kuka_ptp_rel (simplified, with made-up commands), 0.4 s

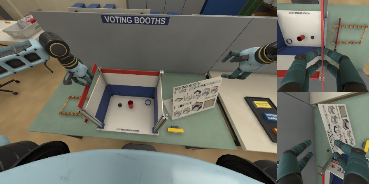R joints 113 88 -96 119 -101 79 32, 488 -397 478, 52 -7 -85, -85 0 -52, 56, tips 19 -37 131, 19 36 131, -19 36 131, -19 -36 131. L joints 112 75 -109 118 93 -84 -48, 432 306 383, 9 -2 -100, 0 100 -2, 0, tips 19 6 130, 19 -7 131, -19 -7 131, -19 6 130. Torso joints 809. Base. Camera 124 5 777, 55 4 -83, 7 -100 0

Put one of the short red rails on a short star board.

R: GRIP(56.9)
L: PTP_REL {A1 -0.29, A2 0.41, A3 -0.07, A4 0.05, A5 0.47, A6 -0.54, A7 -1.05}
